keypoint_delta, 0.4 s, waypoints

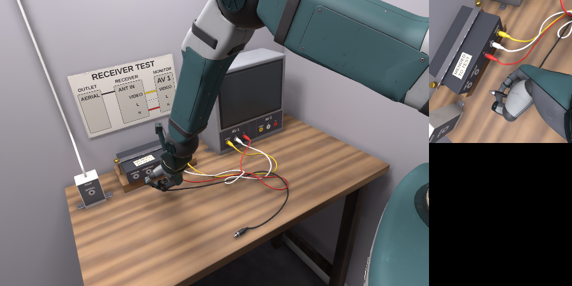R -225 516 640, -85 53 4, 48 74 47, 0, tips 18 35 106, 19 56 108, 6 45 62. Camera 568, -4 52 86, 100 8 0

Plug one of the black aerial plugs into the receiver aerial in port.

R454507519507511513505505504t502517490i504483488m500500500
